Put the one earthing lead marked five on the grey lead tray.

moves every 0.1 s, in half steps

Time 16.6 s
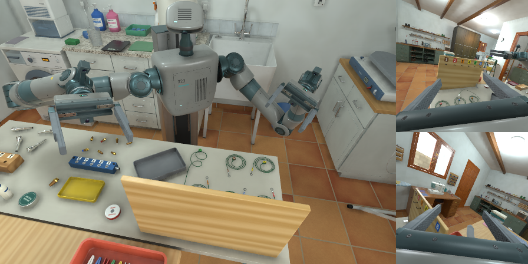C542 R445588336552507415418476448128e337614424 L573617397440508421424465555128e617692476

R500498504 L501498503
Le516494517
Le539480546
Le559466572
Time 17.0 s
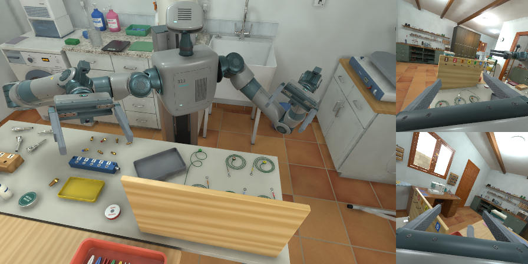C542 R445588336552507415418476448128e337614424 L572617397440508421424465554128e619691479

Le570456586
Le571448589
Le567440587
R499498502 Le564434585
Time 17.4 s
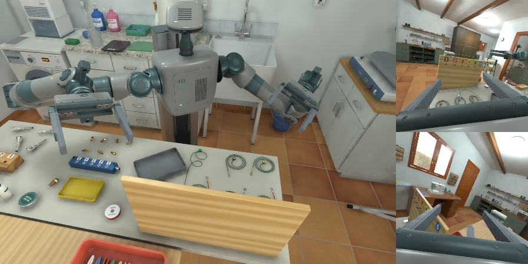C542 R445588336552507415418476448128e337614424 L572617397440508421424465554128e631683492

Le559428581
Le555424576
Le549422571
Le542420565
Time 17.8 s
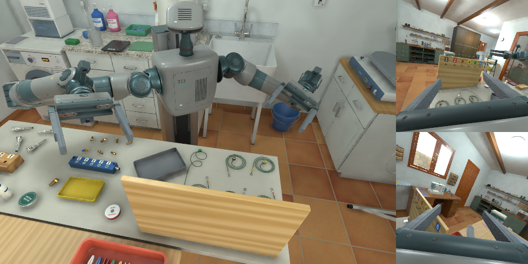C542 R445588336552507415418476448128e337614424 L572617397439508421424465554128e640671505

Le536418560
Le532418555
Le528420551
Le522424543
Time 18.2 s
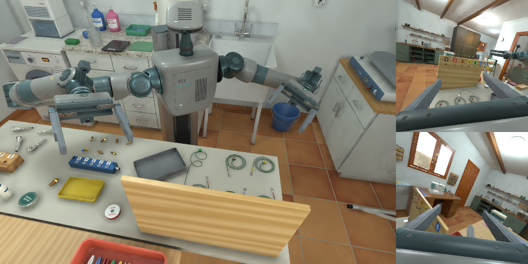C542 R445588336552507415418476448128e337614424 L572617397439508421424465555128e645657514

Le519428537
Le514432530
Le511436526
hold
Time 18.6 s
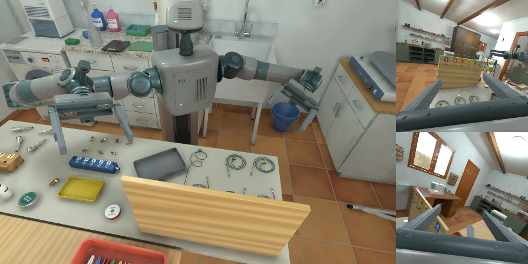C542 R445588336552507415418476448128e337614424 L573617397439508421424465555128e648646520

hold
hold
hold
hold
L480506499504500493493
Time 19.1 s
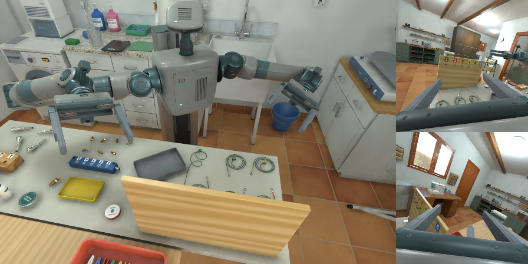C542 R445588336552507415418476448128e337614424 L573617397439508421424465554128e648643521

L457516496509498487479
L428530491517496477500
L407540487525496470487e496466392
L395544485528494465500e490462364
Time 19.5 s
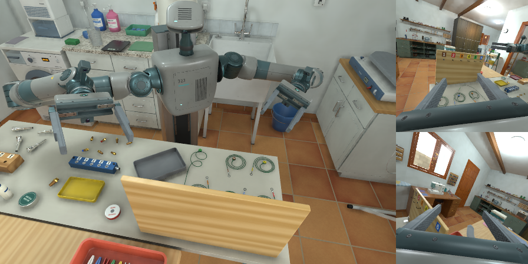C542 R445588336552507415418476448128e337614424 L564621396442520421420468551094e649641512

L391546483529494461486e478452339
L388550484528492460500
L388552484528492460489
L383556486525494466500
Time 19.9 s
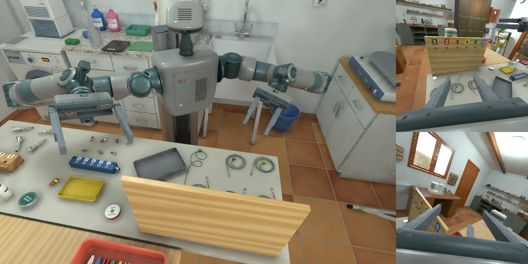C542 R445588336552507415418476448128e337613424 L548628393449541424414477545069e644633486

L383558486523494469490
L380562487520496474500e410460333
L383564486517496477490e401468344
L383566486515498481500e392476357
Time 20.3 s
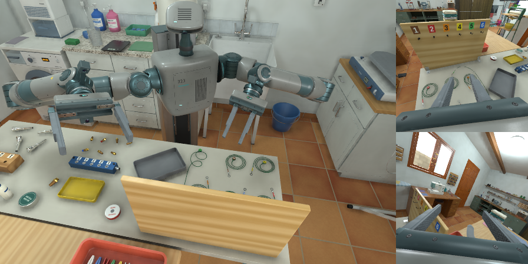C542 R445588336552507415418476448128e337614424 L527639390461559430409487540049e631627458

L383568486514498482491e383482366
L383568486514498482500
L385568487514498482490
L385568487514496482500
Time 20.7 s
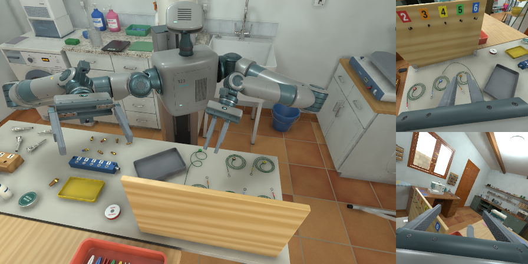C542 R445588336552507415418476448128e337613424 L508650387468568434408493538030e612624437

L389572487514496482494
L403572487511498483500
L421574488509498487500
L440574489e428532465
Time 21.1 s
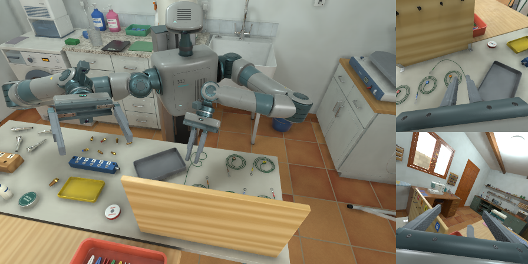C542 R444588336552507415418476448128e337613424 L492662384476575439407499536024e592625424

L459576488e455540478
L475578487501500498500
L486578488
L491568491
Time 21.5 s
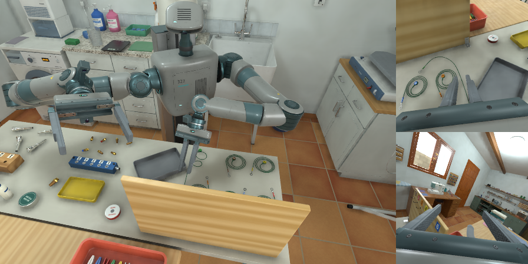C542 R445588336552507415418476448128e337613424 L486675381477577440407500536024e586632421

L495552493
L496532498
hold
L501504503
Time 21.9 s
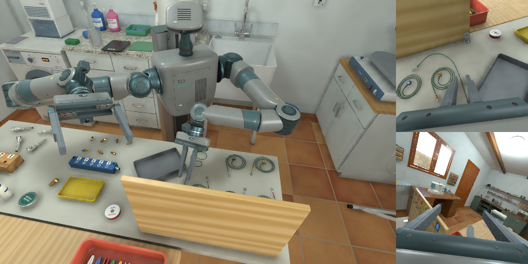C542 R445588336552507415418476448128e337613424 L486682380477577440407500536024e585638421

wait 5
L501496503
L503496504
hold
hold
hold
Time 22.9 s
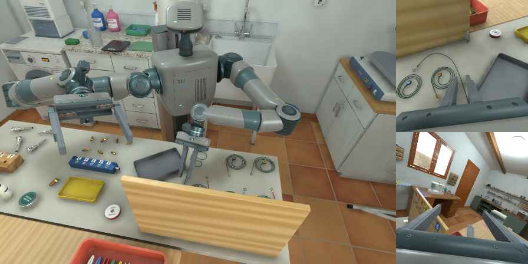C542 R445588336552507415418476448128e337613424 L486682380477577440407500536024e586638421

hold
L503502504
L503506504
L504510505
L504512505
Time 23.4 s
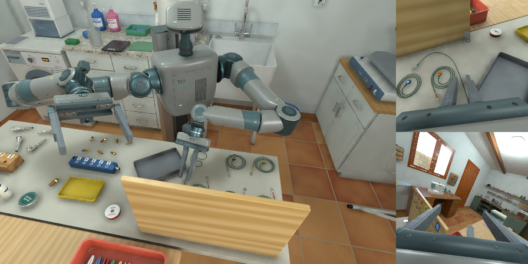C542 R445588336552507415418476448128e337613424 L486683381477577440407500536024e586638421

L506514505
L506514505
L505514503
L504514502
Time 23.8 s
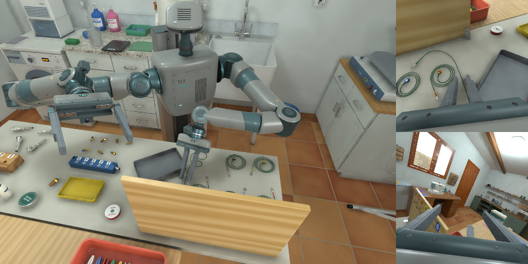C542 R445588336552507415418476448128e337613424 L487685381477577440407500536024e587640422

L501514503
L501514503
L501512503
L501512503
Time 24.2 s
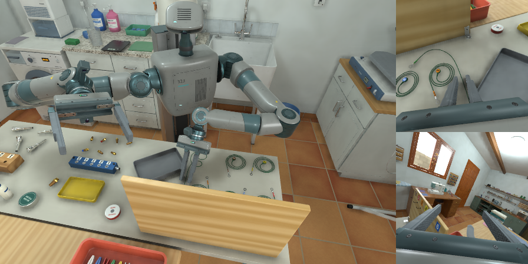C542 R445588336552507415418476448128e337613424 L487687381477576440407500536024e587642422

L501498503
hold
hold
hold
hold
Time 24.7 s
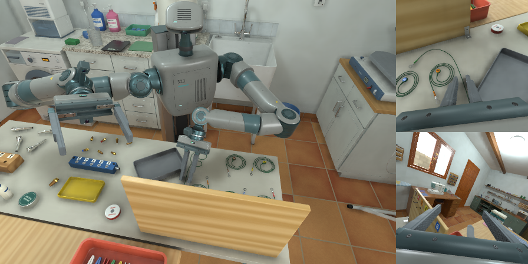C542 R445588336552507415418476448128e337613424 L487687381477577440407500536024e587642422

hold
L501498503500500500496
hold
L502500501
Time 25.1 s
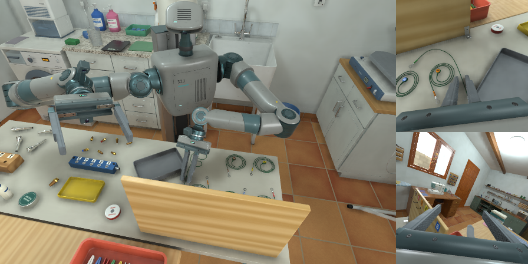C542 R445588336552507415418476448128e337613424 L487687381477577440407500536020e587642422

hold
L502500501500500500480
hold
hold
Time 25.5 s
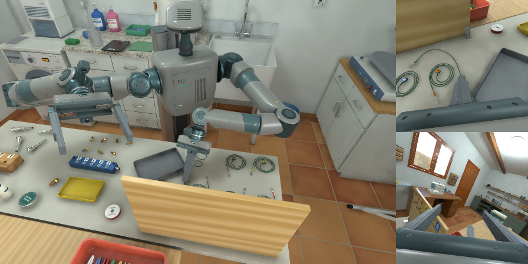C542 R445588336552507415418476448128e337613424 L487687381477577440407500536000e587642422

hold
hold
hold
hold
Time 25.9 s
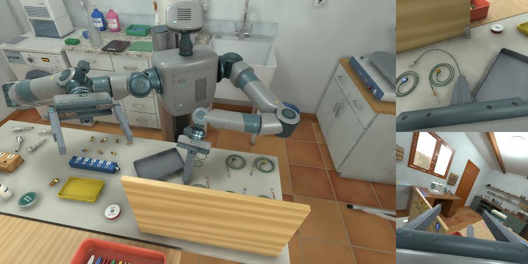C542 R445588336552507415418476448128e337613424 L487687381477577440407500536000e587642422

hold
hold
hold
hold
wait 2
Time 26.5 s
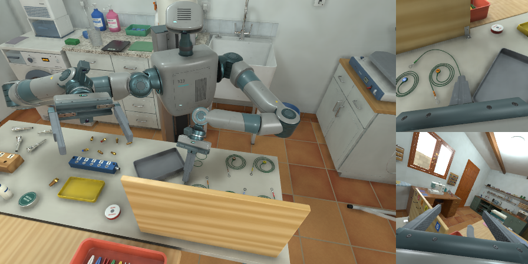C542 R445588336552507415418476448128e337613424 L487687381477577440407500536000e587642422

hold
hold
hold
hold
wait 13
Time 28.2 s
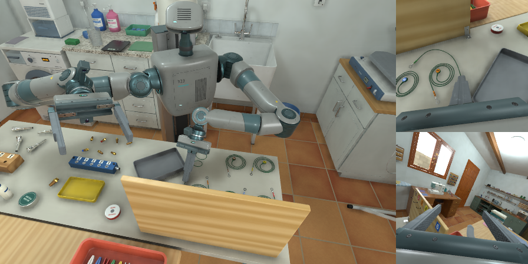C542 R445588336552507415418476448128e337613424 L487687381477577440407500536000e587642422

hold
hold
hold
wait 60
L500490500
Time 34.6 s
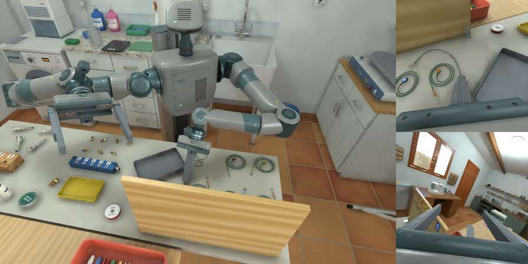C542 R445588336552507415418476448128e337613424 L487687381477577440407500536000e587642422

L498478499
L497460496498500499500
L497448494
L496450495
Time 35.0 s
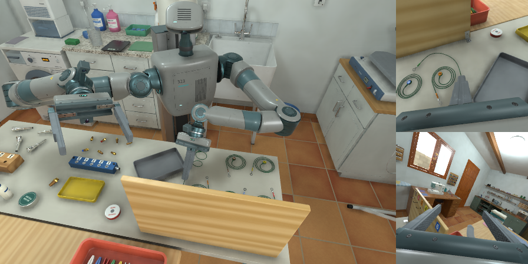C542 R445588336552507415418476448128e337613424 L487681380477577440407501536000e586639422

L497458496
hold
L500486500
hold
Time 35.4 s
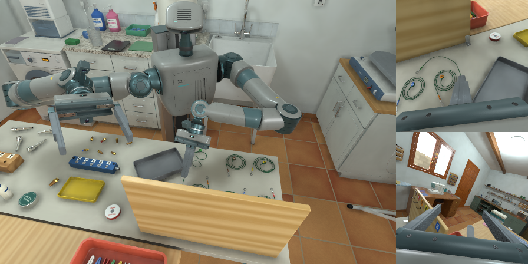C542 R445588336552507415418476448128e337613424 L486677379477576440407501536000e586636421

hold
hold
L500472496
L500446487499502502500e503460499
L501408476499504502500
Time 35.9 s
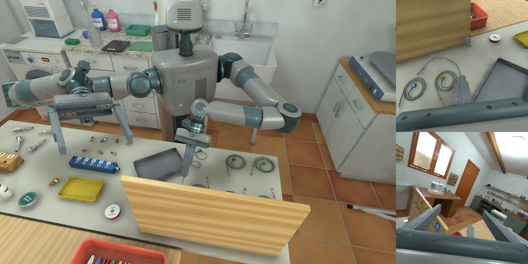C542 R445588336552507415418476448128e337613424 L486674379477576440407500536000e585633421

L502382470499506502500
L503364465499508502500
L502356462500508500500
L503354461499508502500
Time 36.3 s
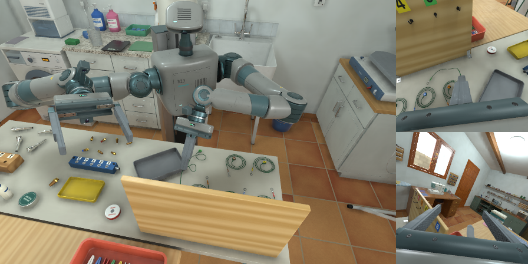C542 R445588336552507415418476448128e337613424 L486655373475576440408500539000e586620421

L502354462499508502500
L501354464497508501500
L502352467497508501500
L499350472497508501500
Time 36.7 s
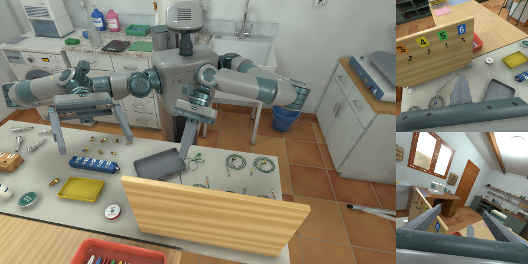C542 R445588336552507415418476448128e337613424 L487632366472576441410500543000e584607422

L498352478499508502500
L497358489499510502500
L496364500497514501500
L491370513497518501500
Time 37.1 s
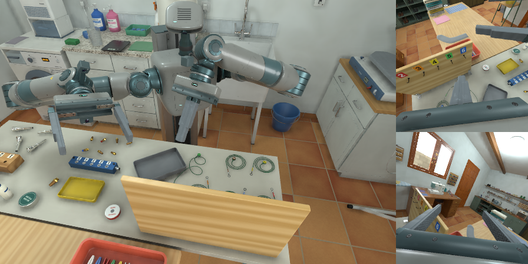C542 R445588336552507415418476448128e337613424 L486610363468576443412499548000e581595424

L489374526497520501500
L483380541497520501500
L477386551496520503500
L469396563496522503500
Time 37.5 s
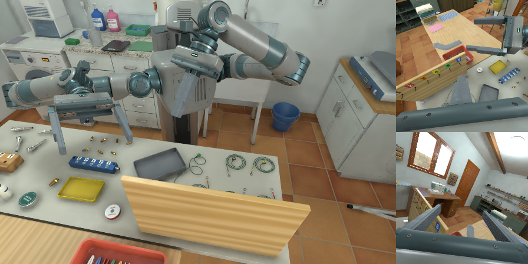C542 R445588336552507415418476448128e337613424 L484593367463575446417500556000e578585427

L462408568499524502500
L455424573500526500500
L448440577501528498500
L443454578501530498500
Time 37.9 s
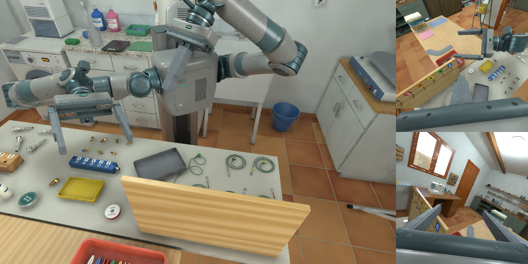C542 R445588336552507415418476448128e337613424 L478579377456575451425500567000e573577429

L441464582501530498500
L440472584501530498500
L437476585501528498500
L437478585503526499500
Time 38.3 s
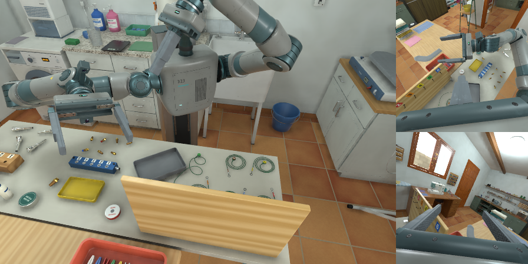C542 R445588336552507415418476448128e337613424 L468573390449575459437500578000e568573430

L438480583503526499500
L448482570503522499500
L459486556501518498500
L477490535
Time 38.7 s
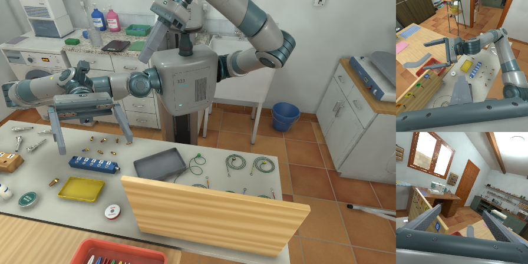C542 R444588336552507415418476448128e337613424 L458570402445577467449500586000e562570430

L490494519500506500500
hold
hold
hold
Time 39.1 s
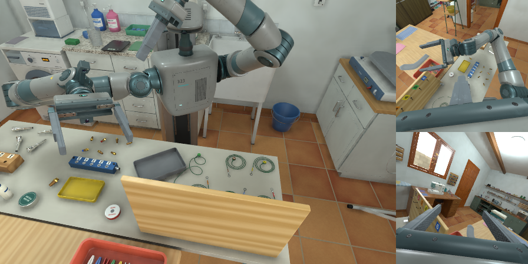C542 R445588336552507415418476448128e337613424 L456569404444577469451500587000e561570430

L509522500500498500510
L520546497500496500514
L533582493500492500500
L545606488501490498510
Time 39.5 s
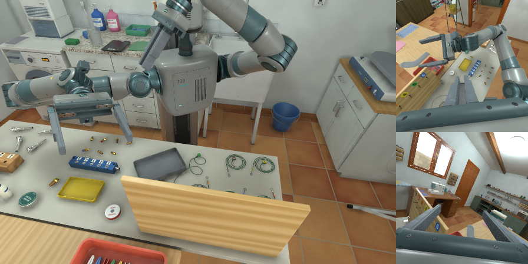C542 R444588336552507415418476448128e337613424 L459577403445577467449500586024e564574429

L549622488501488498500e561582474
L552628487501488498509
L551630489503488499500
L552630487503488499509
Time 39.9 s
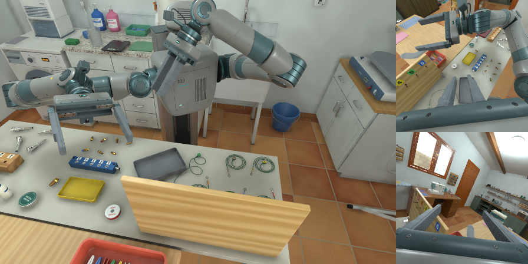C542 R445588336552507415418476448128e337613424 L467598401447577464443500582042e575587425

L554632488502488496500
L554632488501488498510
L552632487502488496500
L550632486501488498508
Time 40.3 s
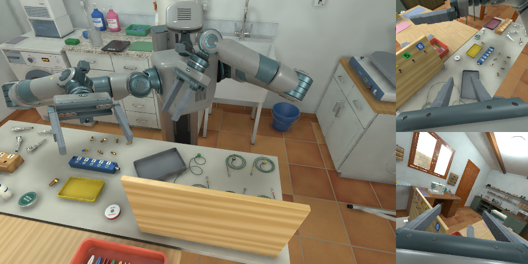C542 R445588336552507415418476448128e337613424 L475619398451578461438500578060e584600424

L547630484502488496500
L542630484502488496500
L536628483504488497500
L530626482505488496500
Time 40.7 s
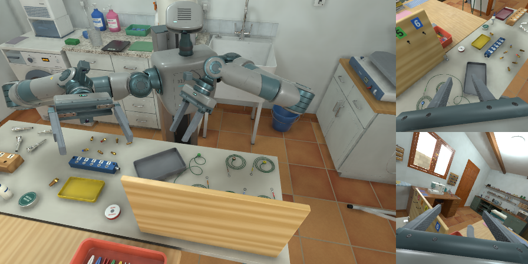C542 R445588336552507415418476448128e337613424 L482640395454579459433500574060e591614424

L524622481505490496500
L519622481505490496500
L517620480505490496500
L516618479505490496500
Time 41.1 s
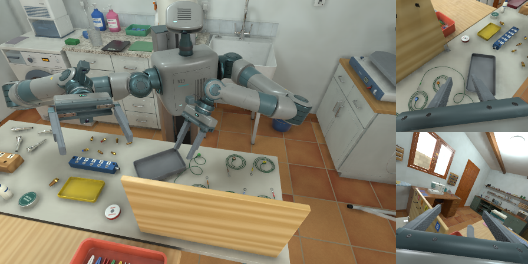C542 R445588336552507415418476448128e337613424 L485660391459581459429499570060e594627425

L514600482503490495500
L511578488503492495500
L506546492
L504522497
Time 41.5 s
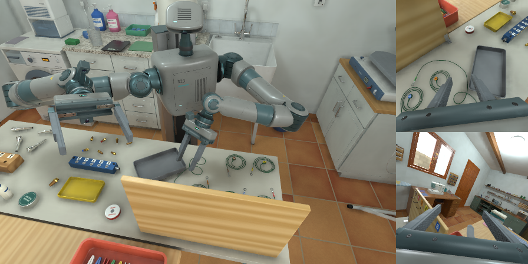C542 R445588336552507415418476448128e337613424 L486672389462583459426500567060e594636425

hold
hold
hold
L506504510499508502492
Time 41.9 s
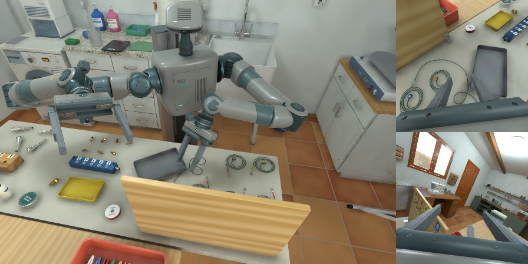C542 R445588336552507415418476448128e337613424 L486672388462583459426500567059e594637425

L513508518499516502476
L522516527498526504500
L527522535496534503486
L528528537496538503500
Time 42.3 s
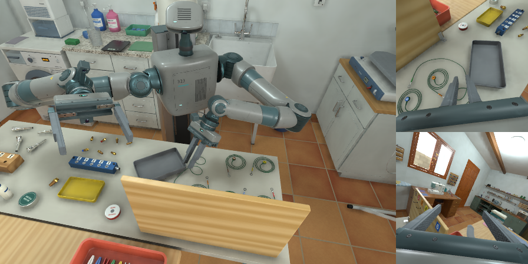C542 R445588336552507415418476448128e337613424 L490675392456582463436500577022e599640429

L526530536496538503500
L519534528498528504500
L512536520499518502497
L505538512
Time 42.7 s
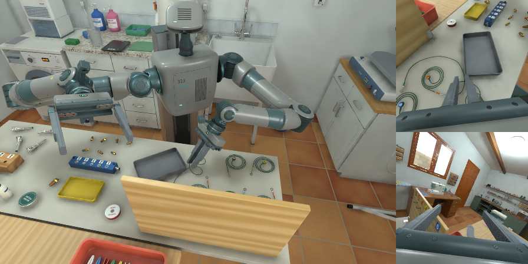C542 R445588336552507415418476448128e337614424 L492681396450581470448500586019e606646435

L503538506500504500500
L501532503
L501524503500502500500
L501514503
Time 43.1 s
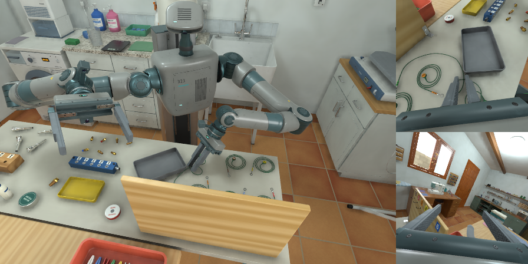C542 R445588336552507415418476448128e337614424 L492686397449581470450500586019e607650436

hold
hold
L499498502500500500481
hold
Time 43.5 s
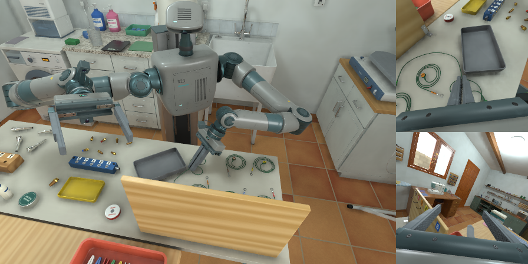C542 R445588336552507415418476448128e337614424 L492687397449581471450500587000e607651436

hold
L501498503
hold
hold
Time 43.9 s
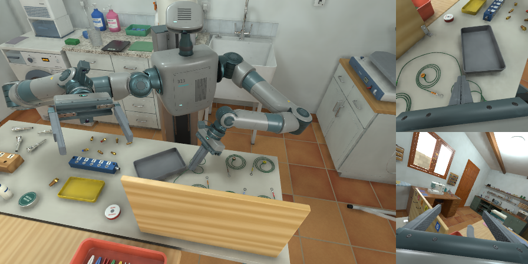C542 R445588336552507415418476448128e337614424 L492687397449581471450500587000e607651436

L498478499499498502500
L497454494498498504500e500468491
L494422486497496505500
L492400477497494505500
